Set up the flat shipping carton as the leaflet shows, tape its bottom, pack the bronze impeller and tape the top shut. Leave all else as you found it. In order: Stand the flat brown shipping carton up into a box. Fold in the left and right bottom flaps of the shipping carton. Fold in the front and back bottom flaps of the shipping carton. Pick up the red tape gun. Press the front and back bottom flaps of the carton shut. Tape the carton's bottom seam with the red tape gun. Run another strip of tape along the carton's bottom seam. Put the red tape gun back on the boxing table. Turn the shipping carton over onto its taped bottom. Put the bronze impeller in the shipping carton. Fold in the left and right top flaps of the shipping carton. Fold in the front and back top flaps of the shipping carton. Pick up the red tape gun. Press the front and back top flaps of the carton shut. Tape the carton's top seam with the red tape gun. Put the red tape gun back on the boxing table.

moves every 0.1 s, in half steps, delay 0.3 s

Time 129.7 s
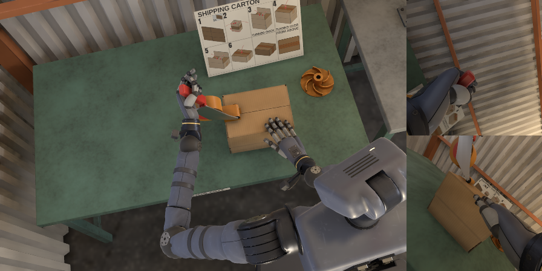C567 R528885393478588542458453577032t557604574i527646594m504656599r482647595l460624583e631847356 L464806426562456565570494429000t522429600i522425627m505468580r491472577l469412610e444826300

Ri500495506m502498500l500497503 L590486517494500526500e654600536
R503518500i500494507m502499499l500497504 L593488517493498528500e650574541
Rm502500498r501495506 L594492518493498528500e619542538
Rm501499498r501494506 L595494516496498527500e587522533
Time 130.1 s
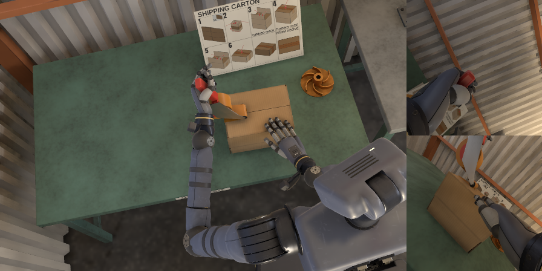C567 R528885393478588542458452577031t556604574i527645595m504655600r482646596l460624584e631847356 L480803429567467567571500429000t522429600i522425627m505468580r491472577l469412610e459840303

Rm501499499l501496504 L598498516497500526500
Ri500493508m499498504 L598502516497500526500
Rr501494507 L600506517496500527500
Ri500492508l501496504 L601510519494500526500e562502520
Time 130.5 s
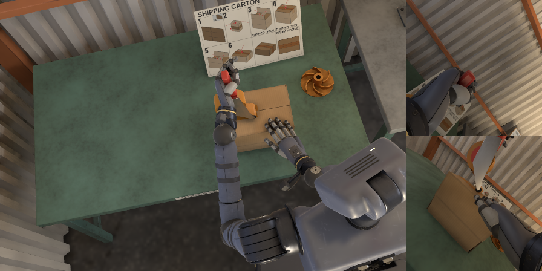C567 R528885393478588542458452577031t556604574i527645595m506655598r482646596l460624584e631847356 L500801431571482569571511430000t522429600i522425627m505468580r491472577l469412610e486851311

Rm499497505r501494507l501496505 L601516519495502525500e537498518
Rm499499502l501496505 L598520519495502525500e521498515
Ri499492508m499498503r501494507l500496505 L598524519495500525500e517496517
Rl500496504 L600528520497500523500e517494517
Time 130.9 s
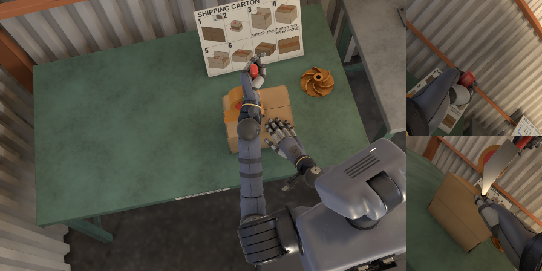C567 R528885393477588542458452577031t556604574i527644596m505655600r482646597l460623585e631847356 L522802433572498569567523430000t521429600i522425627m505468580r491472577l469412610e501852315

Ri500492508r501494506 L598532519496502520500e519494518
Ri500492508r501495505 L598534519496502520500e516494521
Ri500492509m499498502l501497503 L598538519496502520500e517492524
Rr501494506 L597540518498502519500l500498499e517488527
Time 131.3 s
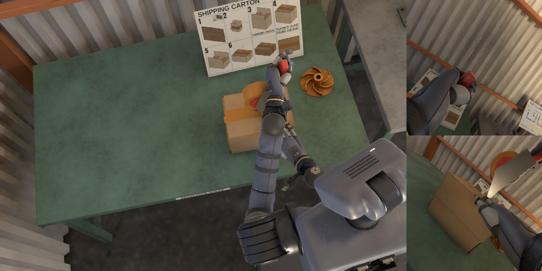C567 R528885393478588543458452577030t556604574i527643596m505654601r482645598l460622586e631847356 L542806436571515569561535429000t521429600i522425627m505468580r491472577l469412610e505851320

L597542518498502519500l500497499e514486530
L593544517497500516500i499513499l500496499e512484536
Ri500492508r501495505 L577538514497500510500e511484530
L554530510499502504500l501497499e509488520
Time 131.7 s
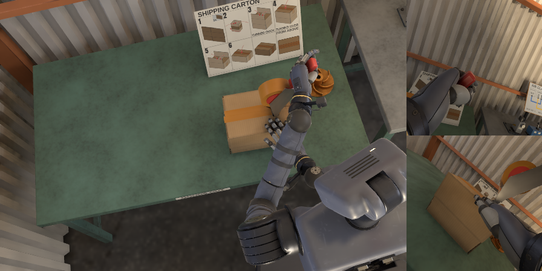C567 R528885393477588543458452577030t556604574i527643597m504654601r482645598l460622586e631847356 L562812438566532568553545428000t521429600i522425627m505468580r491472577l470412610e508849326

L528518507500502497500e506496508
Rm499498502r501495506
hold
L499508504
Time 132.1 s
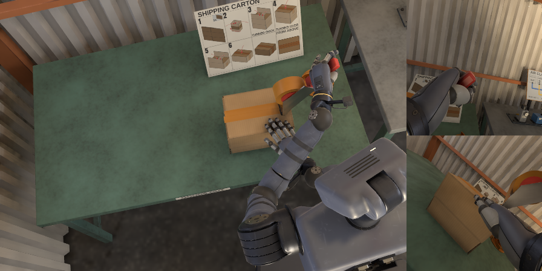C567 R528885393477588543458452577030t556604574i527643597m504654601r482644598l460622586e631847356 L577819440561542568546551428000t521430600i522424627m505468580r491472577l470407608e509844334

L502510504500502490500
Rm500498502r501495505l501497504 L518514507501502493500e506498499
L535518508501504496500e505492512
Ri499493507l501498503 L546520510501506498500e508488519
L549518509503506500500e508484525
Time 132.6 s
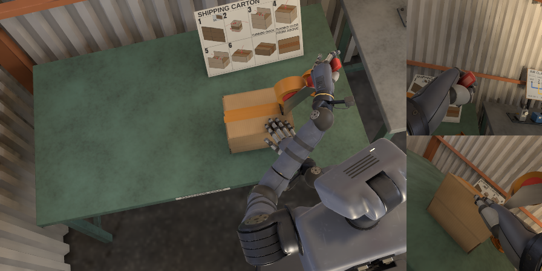C567 R528885393477588543458452577030t556604574i527643597m504654601r482645598l460622586e631847356 L577819439561542568546551427000t521430600i522424627m505468580r491472577l470407608e509844335

Rm500497503l501498502 L541510507502504504500e501478530
Rl500498502 L531506507498502509500e495474535
L532512508498500512500e499472536
Rm499496504 L538518508500500513500e505470535
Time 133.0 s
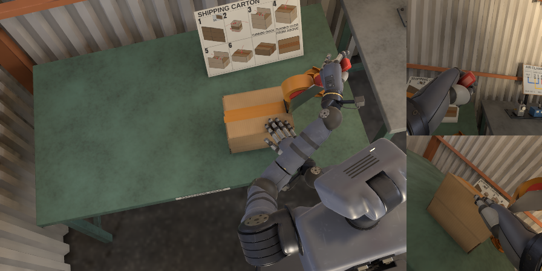C567 R528885393477588543458452577030t556604574i527643597m504654601r482645598l460623586e631847356 L586821440560545566540555427000t521429600i522424627m505468580r491472577l470407608e509840341

L539528506499502514500e510470532
Ri500492508m500496505r502495505 L535534505497502516500e510470529
Rl501498502 L529540506496500517500e510470529
L525540505497500516500e511472527
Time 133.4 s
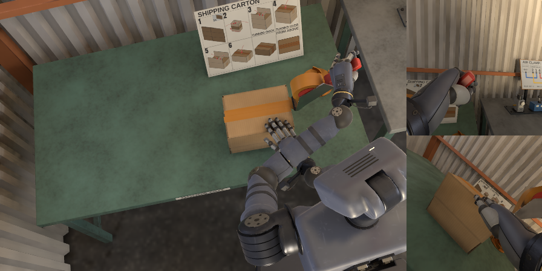C567 R528885393477588543458452577030t556604574i527644597m504653601r482645597l460623585e631847356 L593824441556550566536558427000t521429600i522424627m505468580r491472577l470407608e510835348

Rm500497504 L510534503497500513500e502480520
Rr501495506 L494524501497500510500e489486514
L477506499e470484517
L466490498e457478521
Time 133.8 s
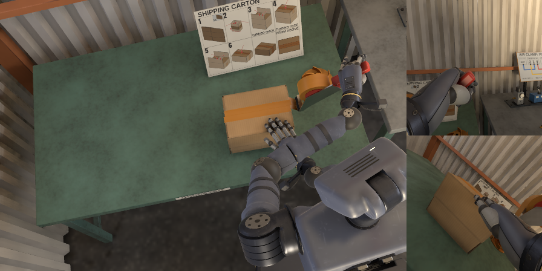C567 R528885393477588543458452577030t556604574i527643597m504654602r483645597l460623585e631847356 L600833442552555566530560426000t521429600i522424627m505468580r491472577l470407608e513829353

Rm499497503l500498502 L467486499e458476520
Rm499496504 L477492499e470480514
Rm499497503r501495505 L489496501
Rm500496504
